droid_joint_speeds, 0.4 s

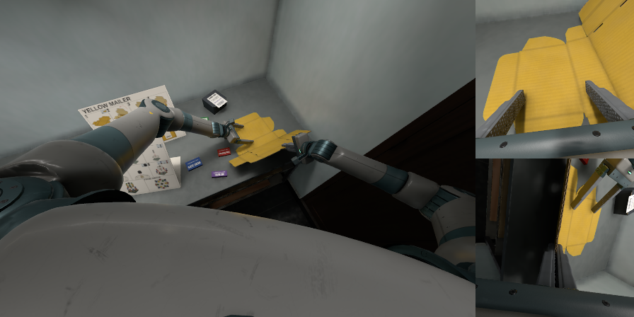R joints 39 45 -77 106 28 -44 -55, 589 -150 139, 49 38 -78, 62 47 62, 2. L joints 58 17 -124 50 55 15 28, 710 64 20, 46 -62 -63, -80 -60 1, 118. Torso joints 930. Base. Camera 114 9 874, 44 8 -89, 18 -98 0

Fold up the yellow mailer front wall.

[0.58, -0.76, 0.05, -0.90, 1.01, -1.17, -0.57, 1.00, 0.02, -0.01, -0.05, 0.01, 0.11, 0.01, -0.07, 0.08, -0.001, 0.000, 0.000, 0.000]
